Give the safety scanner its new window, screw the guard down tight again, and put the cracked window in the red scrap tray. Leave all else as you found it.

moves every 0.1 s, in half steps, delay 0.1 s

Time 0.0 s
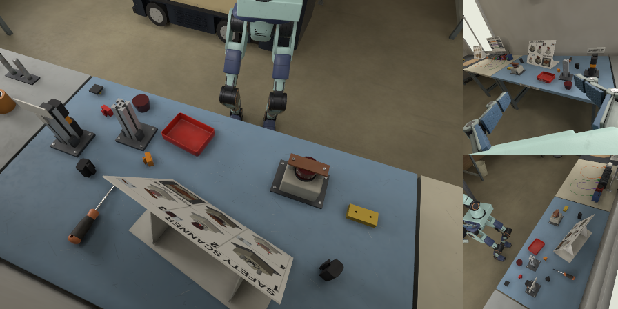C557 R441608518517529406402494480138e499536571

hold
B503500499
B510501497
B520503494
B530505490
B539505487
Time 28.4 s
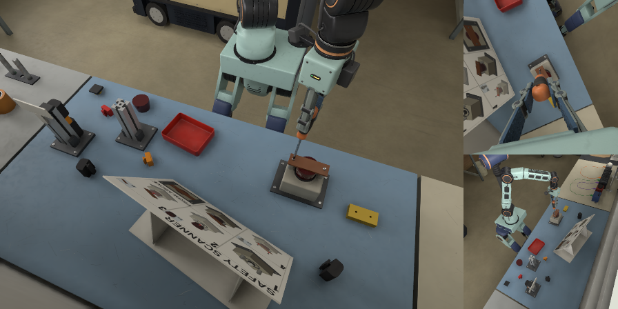C557 R541620352501600500551500586031e522532436

R494506502497390502500
R494506499498392501500
R495506497500392503500
R496506495500390503500
R499506496500390503500
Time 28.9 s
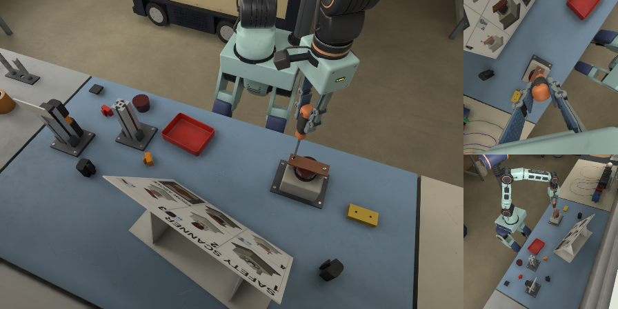C557 R540620352501600500454500589031e520532436

R498504497498398501500
R499494498498436501500
R500482500498484501500
R499482498500540500500
R501494502500584500500
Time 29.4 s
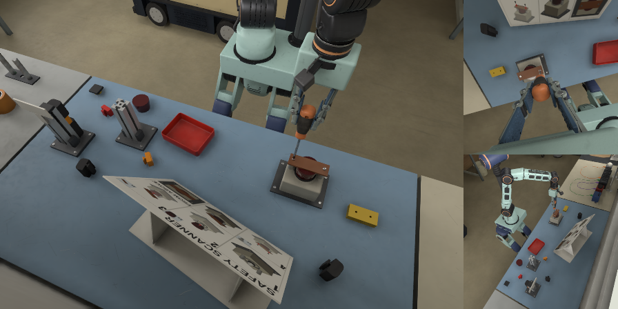C557 R540619352500600500409500541031e520532436

R502500503500606500500
R502500503500608500500
R503498500500608500500
R503500500500608500500
R503500500500608500500
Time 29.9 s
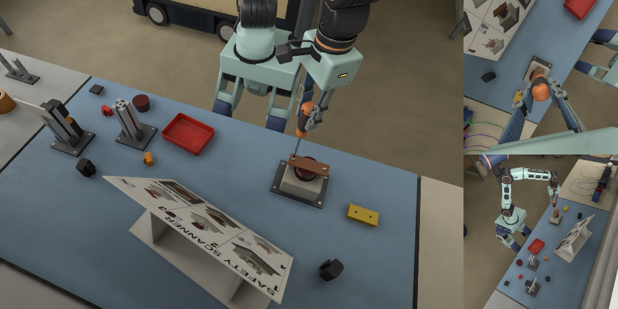C557 R540618352500600500477500597031e521532437

R501500502499608498500
R501500502499610498500
R501500502499608498500
R502498496502606499500
R501498494502608499500
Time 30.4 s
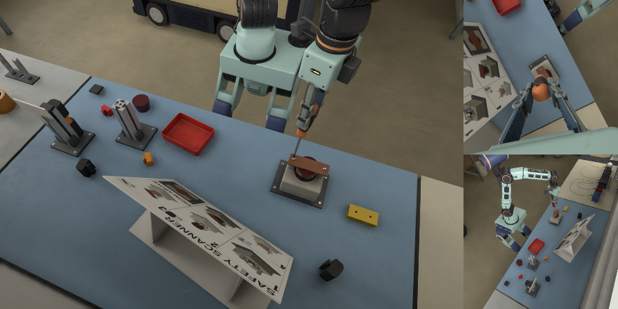C557 R541618353500600499571501571031e522531437

R503500498500610500500
R504500499498608501500
R499500498499606498500e511500501
R498500497499606498500
R500500497500606500500
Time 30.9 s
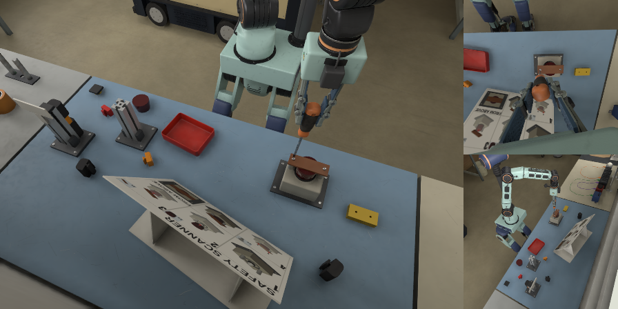C557 R541618352500600500597500477031e523532437

R499500498500608500500
R499500496500608500500
R498498497500608500500
R499500498500606500500
R496500501499608498500
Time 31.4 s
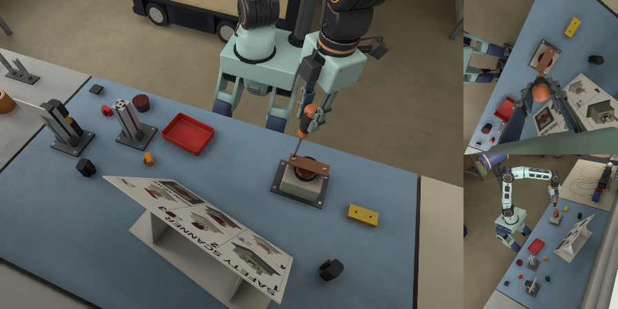C557 R541618351500600500531500405031e525532436

R496500501499610498500
R497500500500600500500
R498506501500562500500
R500510500500522500500
R500512500
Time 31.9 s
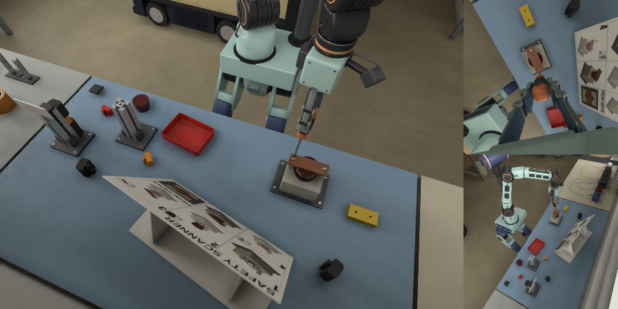C557 R540618351500600500447500415031e525532436

R500512500
R500508500
hold
hold
R503504500500456503500
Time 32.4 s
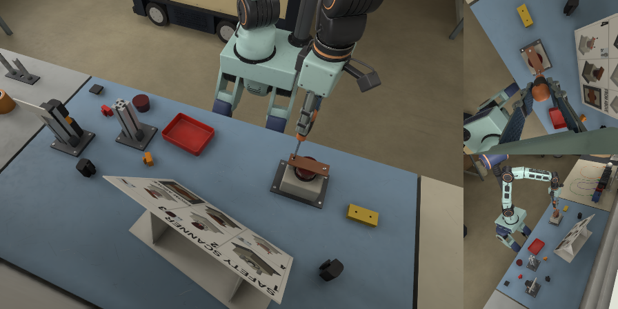C557 R540620351500600500446500416031e525532436

R501504502498410501500
R500504500500392500500
R502504499501392502500
R502504499501390502500
R503504500501390502500
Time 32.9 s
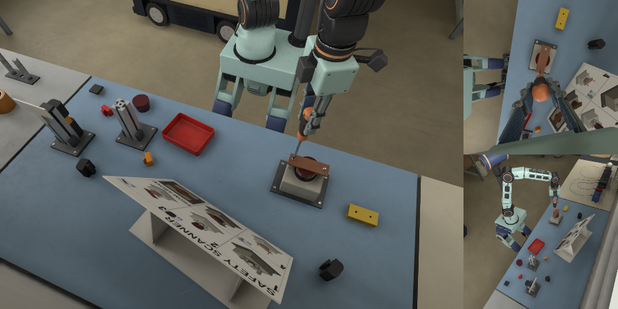C557 R541620351500600500526500403031e525532436

R498504501500390500500
R499504506498388501500
R502504503500392503500
R498504501501390502500
R497504502501390502500
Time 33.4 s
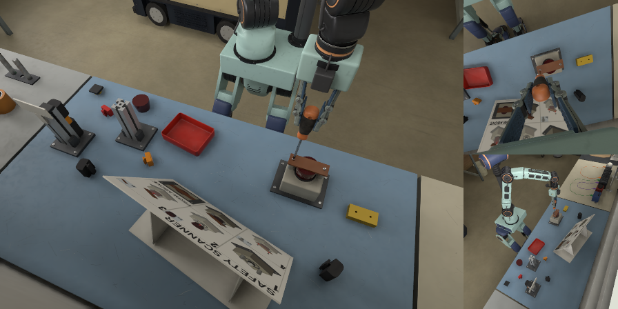C557 R541620352500600499596500471031e523532437

R500504503501392502500
R498504504500390503500
R498504501502390503500
R494504502501390502500
R495504504500390503500
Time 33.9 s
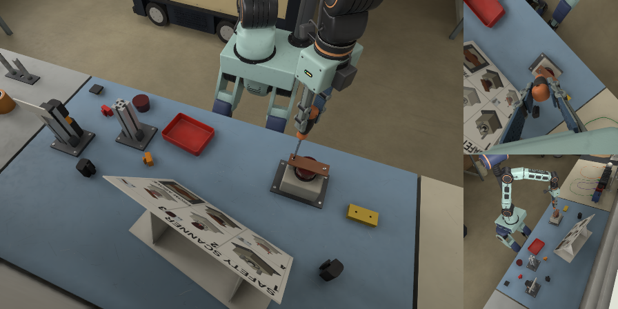C557 R541620352501600500575500566031e522532436

R496504501500390503500
R497504500501392504500
R494504499500392503500
R496506498500390503500
R496506498500390503500
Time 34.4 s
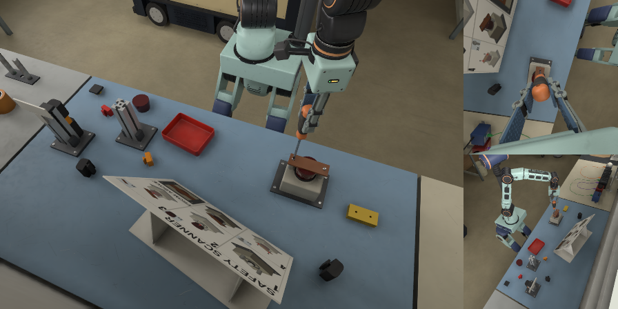C557 R540620352501600500483500599031e521532436

R498506497500390503500
R496506498498392501500
R496504498498400501500
R496494498498434501500
R500484497500482503500
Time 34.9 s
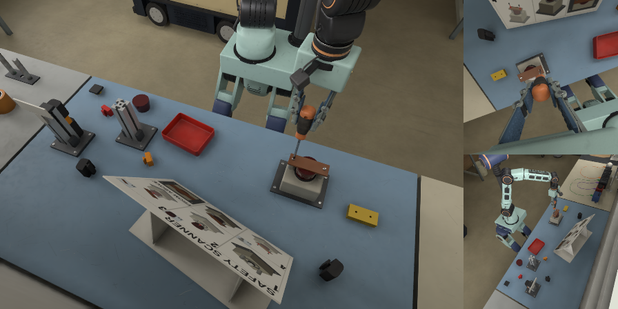C557 R540620352501600500410501543031e519532436

R500482500498540501500
R501494502500586500500
R502498503500604500500
R504500502500606500500
R504500502500606500500
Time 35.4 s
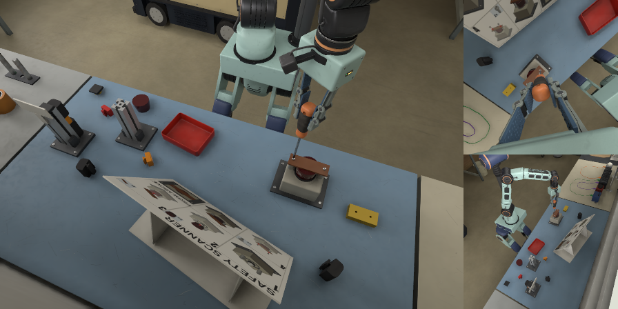C557 R540618352500600500449500586031e520532437

R500500503499606498500
R501500502499610498500
R503498500500610500500
R500500497502608499500
R502500496502608499500
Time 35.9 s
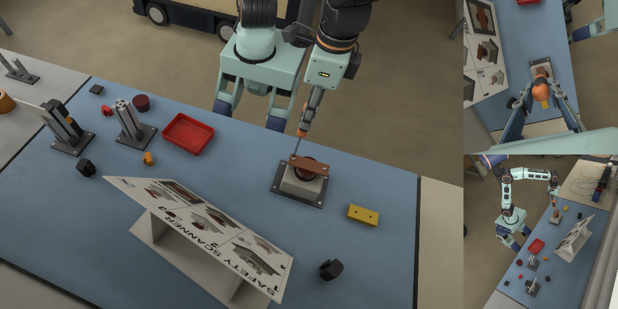C557 R540618352500600500546500589031e521531437

R503500500499610498500
R503500498500608500500
R500498497500608500500
R500500497500608500500
R500500497500610500500
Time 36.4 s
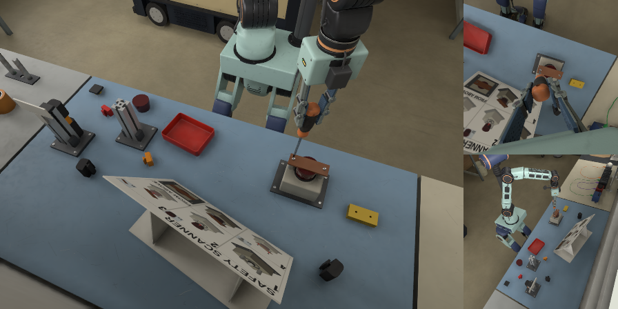C557 R541618352500600500600500508031e522532436

R500500500499608498500e511500501
R499500498499608498500
R500498497500606500500
R498498497500608500500
R499500498500608500500
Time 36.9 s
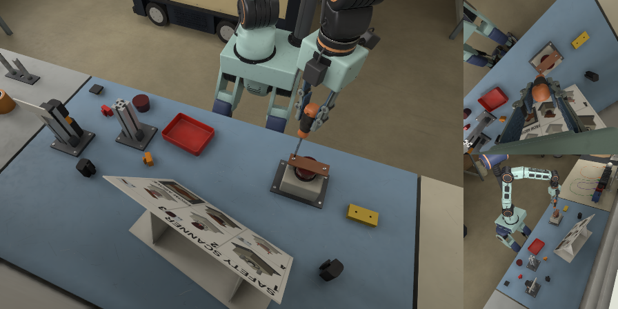C557 R541618351500600500559500419031e524532436

R497500500500608500500
R497500500500606500500
R497500500500608500500
R497500500500602500500
R500506500500562500500
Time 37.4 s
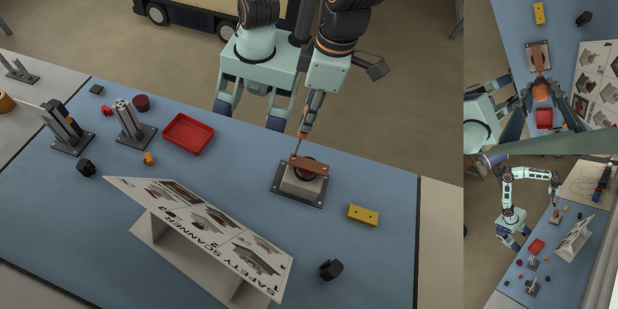C557 R540618351500600500462500407031e525532436

R500512500500522500500
R500514500
R500512500
hold
hold
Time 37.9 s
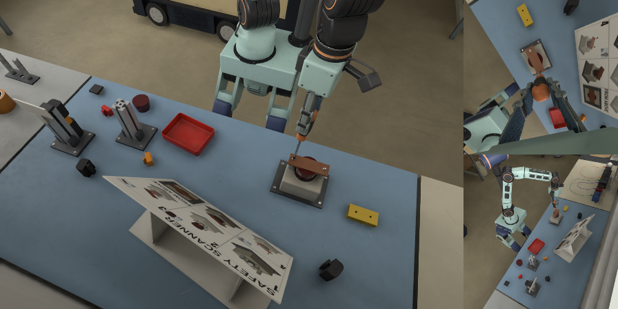C557 R540620351500600500446500416031e525532436

R501504502498454501500
R503504500498410501500
R502504499500392500500
R502504499501392502500
R500504500500392500500
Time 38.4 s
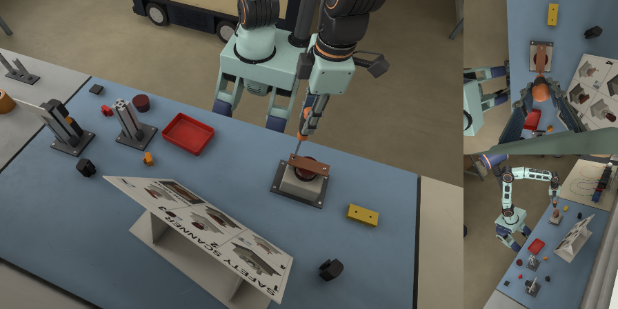C557 R540620351500600500506500400031e525532436

R500504500500390500500
R498504501500390500500
R502504503500390503500
R502506503500390503500
R500506500501390502500
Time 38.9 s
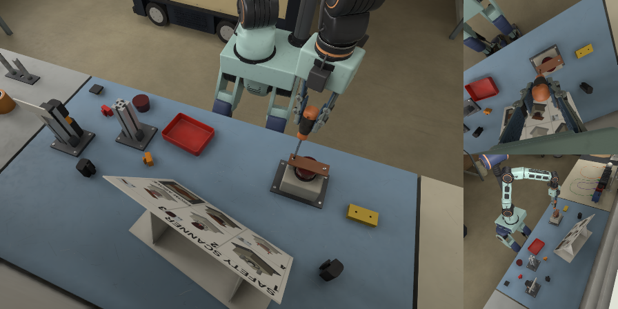C557 R541620352500600499588500452031e523532436

R498506501501390502500
R498506501501390502500
R498506501501390502500
R497506502501390502500
R494506505498390501500
